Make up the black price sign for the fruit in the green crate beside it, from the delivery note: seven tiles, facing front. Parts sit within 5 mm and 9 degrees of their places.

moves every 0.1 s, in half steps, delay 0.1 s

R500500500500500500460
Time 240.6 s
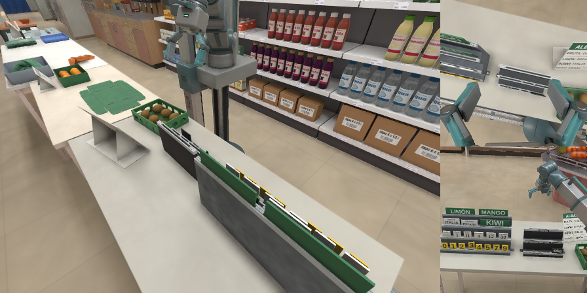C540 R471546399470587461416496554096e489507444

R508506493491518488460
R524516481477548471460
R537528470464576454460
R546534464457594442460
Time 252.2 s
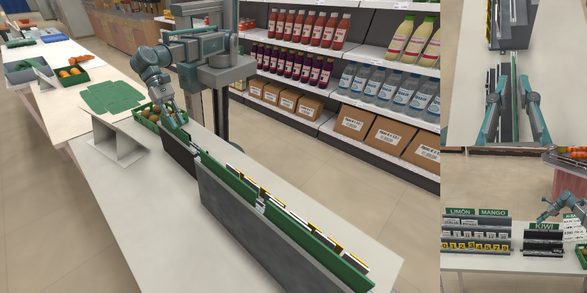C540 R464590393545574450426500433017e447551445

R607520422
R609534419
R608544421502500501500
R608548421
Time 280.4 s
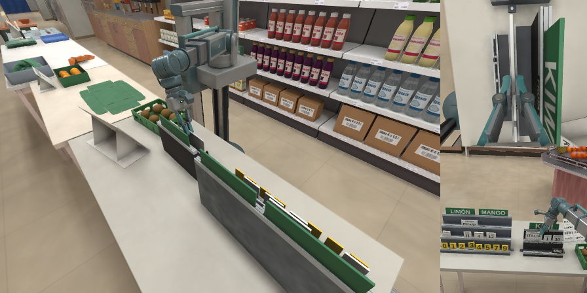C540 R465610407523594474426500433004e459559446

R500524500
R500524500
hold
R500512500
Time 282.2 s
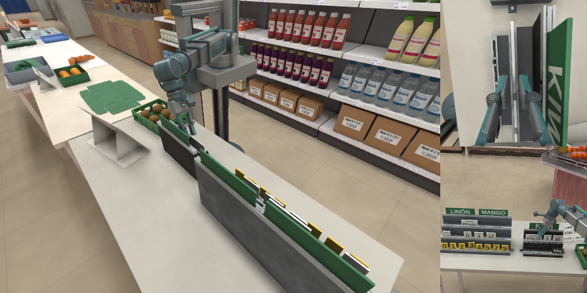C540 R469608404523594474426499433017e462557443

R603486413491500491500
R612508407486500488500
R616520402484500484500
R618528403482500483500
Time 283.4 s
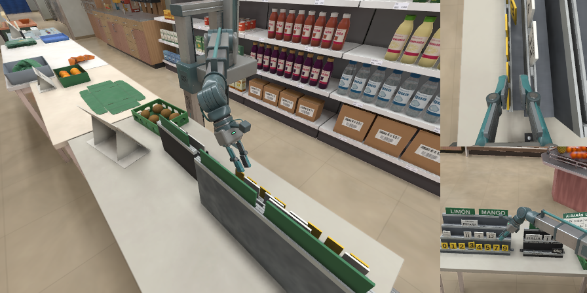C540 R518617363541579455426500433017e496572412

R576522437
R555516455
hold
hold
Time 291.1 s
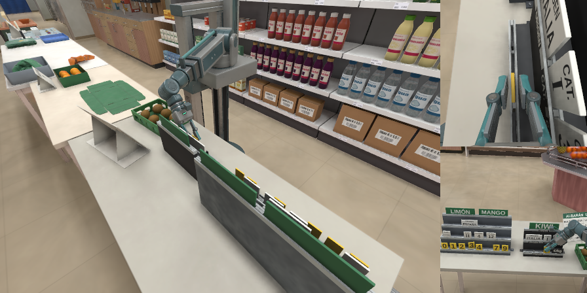C540 R467629422545575451426500433017e453581473

R569436447
R596456427
R610476413
R617492405500500500500
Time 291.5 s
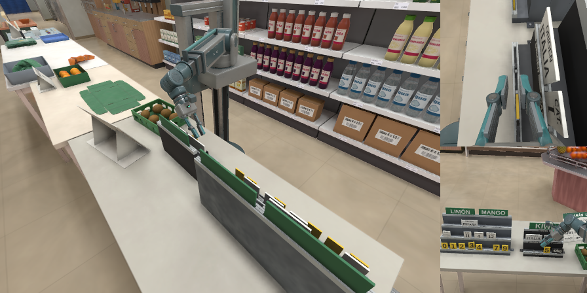C540 R479619413544575452426500433017e462575464

R617498398
R612502393
R606504388
R602504383500500500500
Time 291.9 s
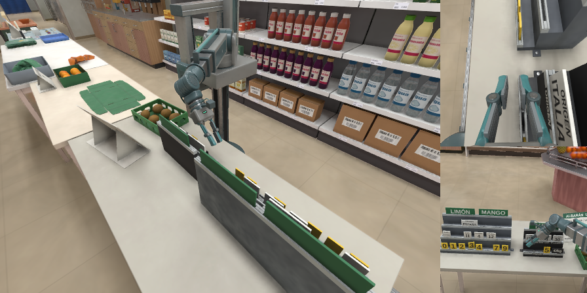C540 R497619397544576452426500433017e476575449

R598504378
R594504376
R587504377
R579504384
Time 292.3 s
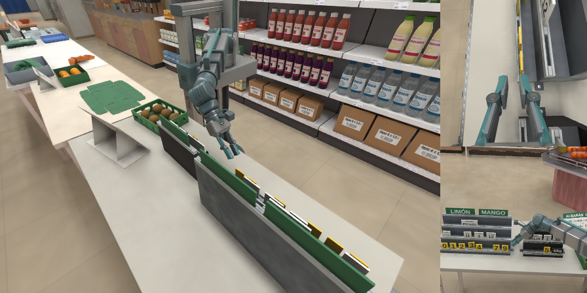C540 R509620381544576452426500433017e488575431

R569502397500500500500
R557502415
R541502438
hold
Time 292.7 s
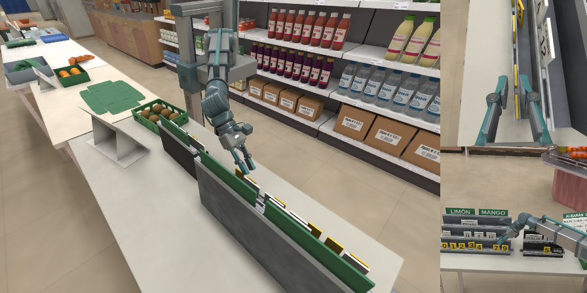C540 R520621365544576452426500433017e496576416

hold
R503500495
hold
hold
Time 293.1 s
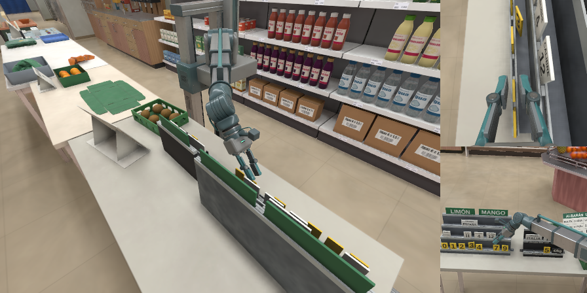C540 R522621362544576452426500433017e497576414

R500514500
R500528500
R500544500
R500552500
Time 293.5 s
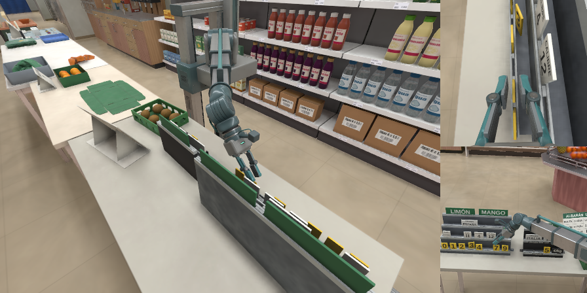C540 R522625362544576452426500433017e497579414

R500552500
R500544500
R500530500
hold
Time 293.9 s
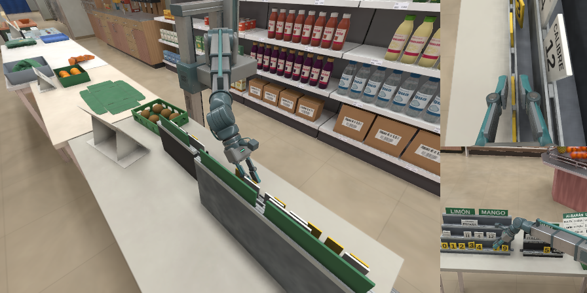C540 R522631362544576452426500433017e497585414

hold
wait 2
R500500500500500500483
hold
hold
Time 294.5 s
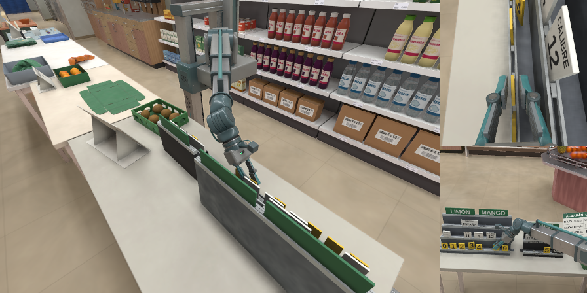C540 R522632362544576452426500433016e497586414

hold
hold
hold
R500490500
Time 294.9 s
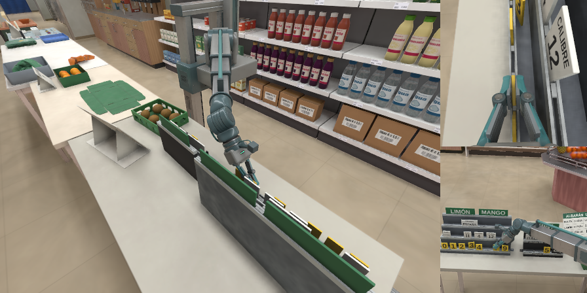C540 R522632362544576452426500433004e497586414

R500472500
R499446502
R496420503
R492400510
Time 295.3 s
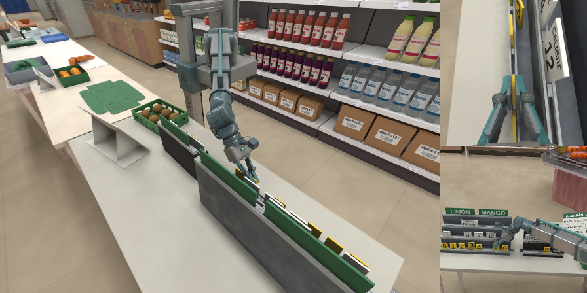C540 R522625362544576452426500433004e497580414

R483382518
R469380535
R449390554
R431416574
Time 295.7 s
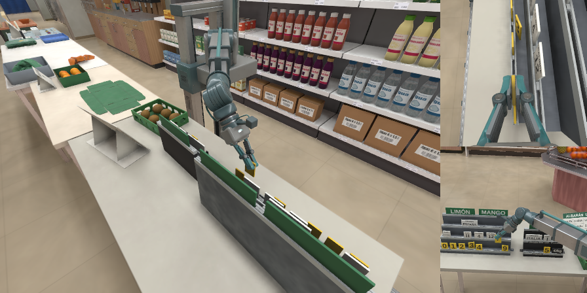C540 R518608366544576452426500433004e493565419

R417448591
R409476601
R407498606
R404512607
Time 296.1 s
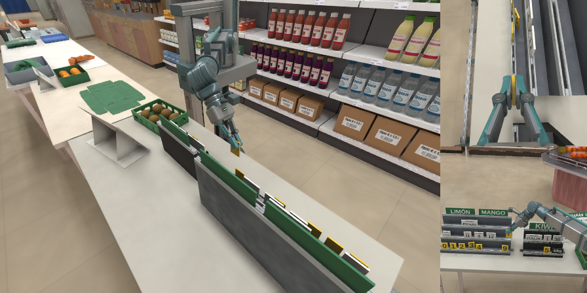C540 R505601380544576452426500433004e482560433

R404520607
R403522608
R404524607
R405532605
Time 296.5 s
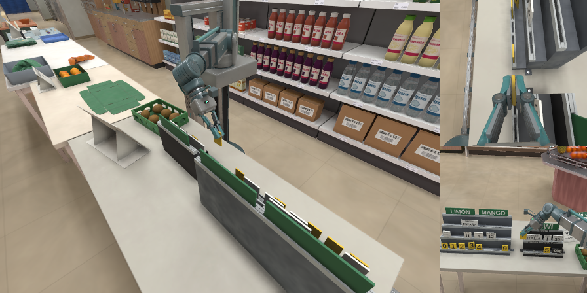C540 R490604397544576452426500433004e470563449

R410546599
R424566583
R446584559
R469590535
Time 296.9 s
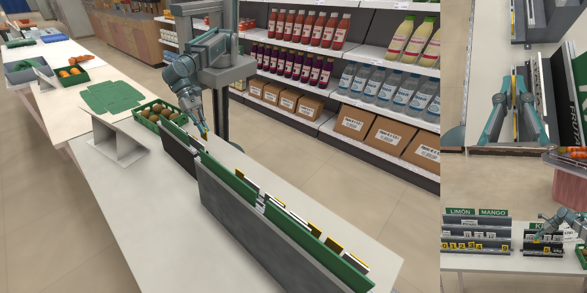C540 R477615411544575452426500433004e461570462

R487584516
R496564507
R499540502
hold
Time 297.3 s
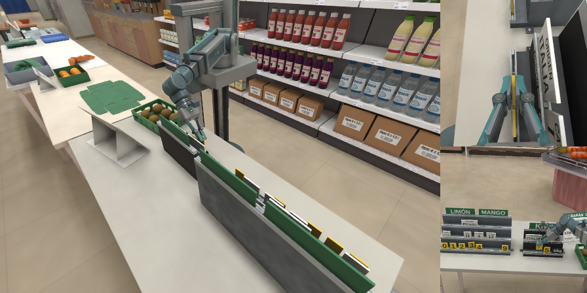C540 R476624413544576452426500433004e459579464

hold
hold
hold
R500504500
R500508500
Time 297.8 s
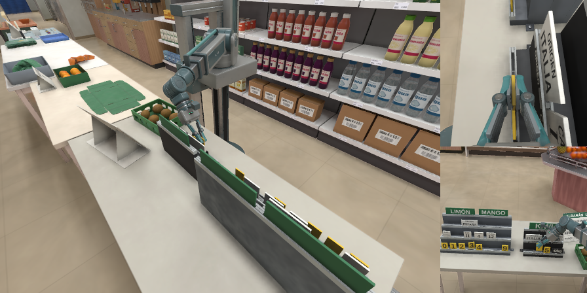C540 R476625413544576452426500433004e459579464

R500514500
R500520500
R500522500
R500524500
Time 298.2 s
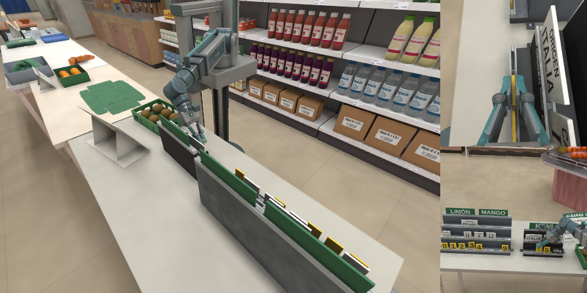C540 R476628413544576452426500433004e459581463

R500524500
R502524501502500501500
R500520500
hold
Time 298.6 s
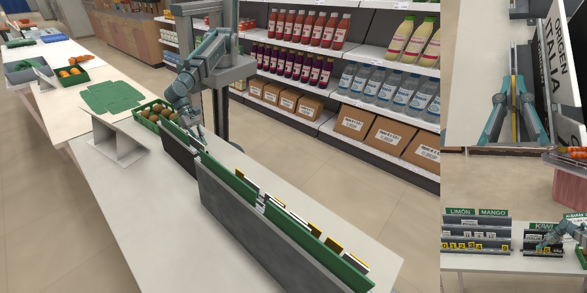C540 R476631413544576452426500433004e460584463

hold
hold
R500502500500500500511
hold
hold
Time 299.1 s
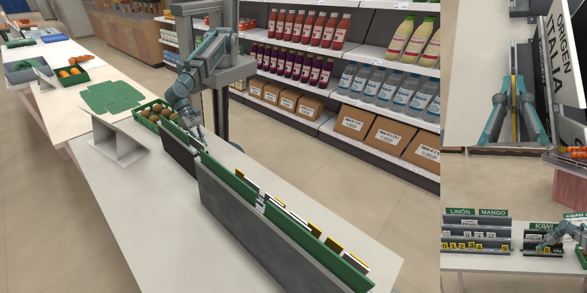C540 R476632413544576452426500433008e459585463

hold
R500494500
R500472500
R503446499
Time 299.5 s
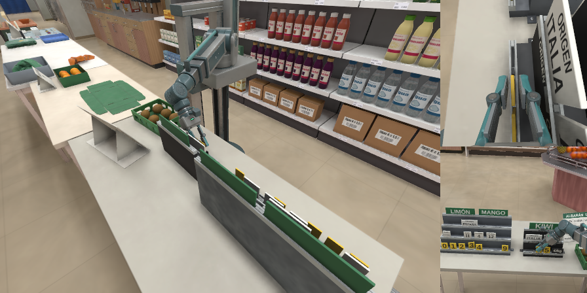C540 R476631413544576452426500433017e460584463

R518420489
R540408477
R571420455500498504500
R598442440500494509500
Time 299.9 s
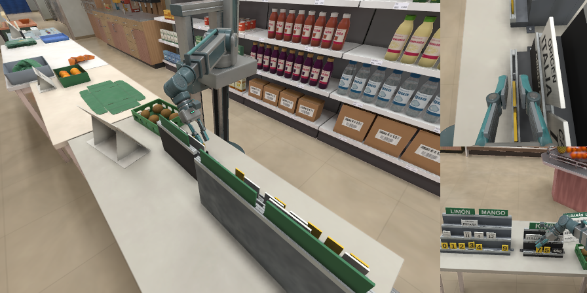C540 R479620411544576452426500433017e463574461

R614470426499492511500
R623488420499490513500
R623500415499488513500
R621506410499488513500
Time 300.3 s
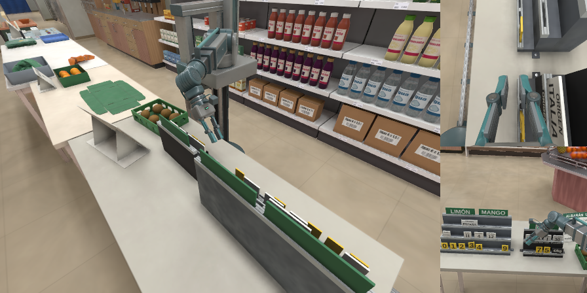C540 R498615398540579454430495429017e479570449

R615510404499488513500
R610510397499490513500
R603510390499490513500
R598510385499488513500
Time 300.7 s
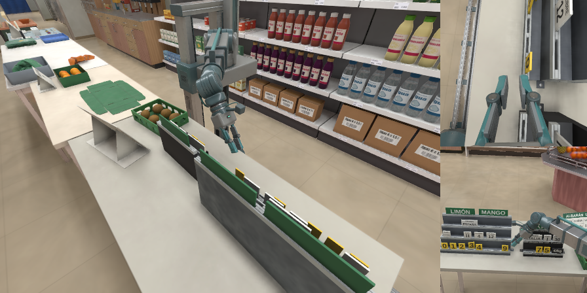C540 R513616385537582457434491426017e494569433

R593510382499488513500
R591510379499488513500
R585510376499488513500
R580510373499490513500
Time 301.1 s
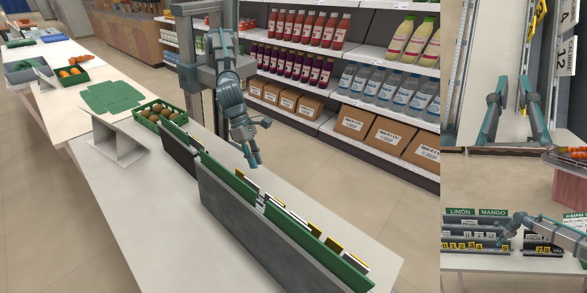C540 R529618365533585459440485421017e508570413

R578510369499490513500
R573510369499490513500
R569510376499490513500
R562510385500490512500
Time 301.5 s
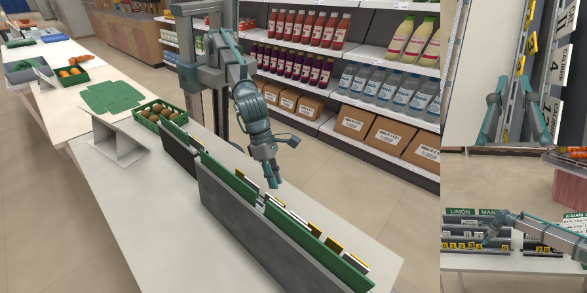C540 R541620345529587461446481418017e520570392

R549508404
R538506423500496504500
R523502451
hold
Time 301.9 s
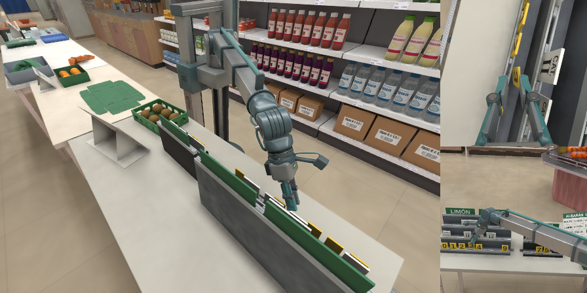C540 R547621332527588462449480416017e528570378

R506500490
hold
hold
R500500500
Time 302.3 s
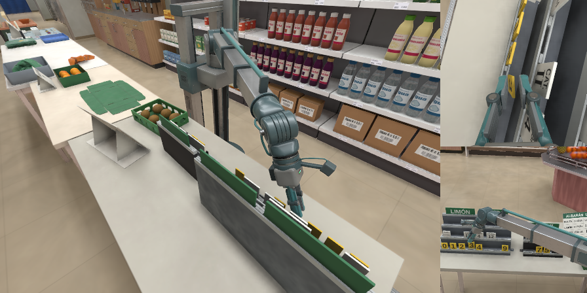C540 R548621330527588462449479416017e528570377

R500502500
R499512502500498500500
R502524501500496500500
R502532501
R502534501
